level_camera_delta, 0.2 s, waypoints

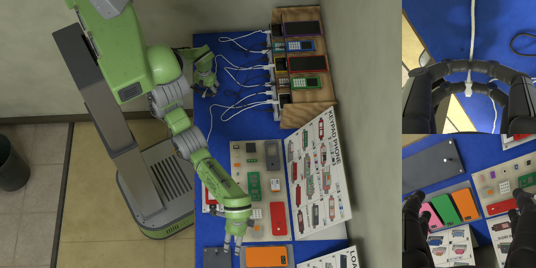R 25 1521 428, 0 100 0, 29 0 96, 126, tips 18 -74 147, 18 74 147, -18 74 147, -18 -74 147. L -84 1695 1096, 1 100 0, 93 -1 -36, 0, tips 18 7 130, 18 -6 130, -18 -12 130, -18 11 130. Base. Camera 2527, -6 88 46, 100 6 0

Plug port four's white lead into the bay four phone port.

R500500500500500500500i500500500m500500500r500500500 L502480511500489500500t500487491i500519487m500518489r500482489 B500500500
